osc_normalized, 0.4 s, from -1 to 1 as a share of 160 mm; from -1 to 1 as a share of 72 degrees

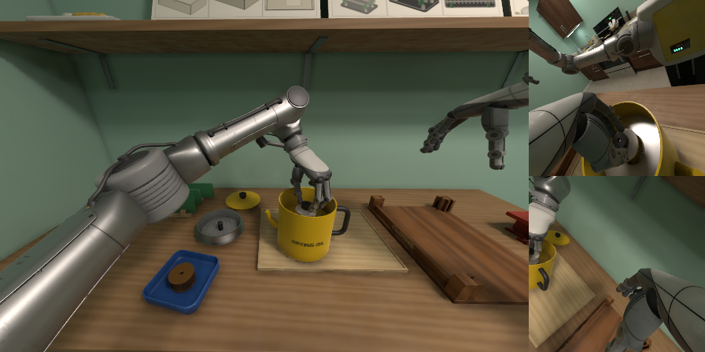R 409 -537 292, 0 0 -100, 100 0 0, 104, tips 9 -10 133, 25 112 135, 7 113 135, -11 113 131. L 505 -234 151, 0 0 -100, 86 50 0, 25, tips 15 -27 134, 26 -68 135, 6 -69 134, -11 -46 60. Base. Head -14 24. Camera 144 -26 411, 89 -22 -41, -24 -97 0

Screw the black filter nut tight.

[0.001, 0.001, 0.000, 0.000, 0.000, 0.000, -1.00, 0.000, 0.000, 0.000, 0.000, 0.000, 0.000, 0.000, 0.000, 0.000, 0.000, 0.000, 0.000, 0.004, 0.000, -0.002, 0.003, -0.001, 0.449, 0.37, -0.002, 0.009, 0.006, 0.000, -0.028, 0.006, 0.000, -0.026, 0.006, 0.000, 0.012, 0.031, 0.000, 0.000, 0.000, 0.000, 0.000]
